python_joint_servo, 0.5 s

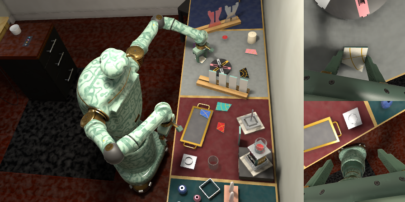R joints 127 33 -99 106 -102 108 -143, 452 -123 249, 0 0 -100, 0 -100 0, 110. L joints 86 95 -97 91 114 -83 -9, 351 602 17, -1 0 -100, -49 -87 0, 54. Torso joints 273. Base. Camera 912 -750 1635, -37 46 -81, 89 43 -17
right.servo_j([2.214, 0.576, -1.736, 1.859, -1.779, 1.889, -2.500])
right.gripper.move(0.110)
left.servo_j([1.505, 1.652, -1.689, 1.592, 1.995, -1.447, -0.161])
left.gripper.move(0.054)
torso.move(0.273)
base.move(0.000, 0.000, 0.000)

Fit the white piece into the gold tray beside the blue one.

right.servo_j([2.213, 0.576, -1.736, 1.858, -1.779, 1.889, -2.501])
left.servo_j([1.556, 1.690, -1.495, 1.823, 2.103, -1.759, 0.051])
left.gripper.move(0.048)
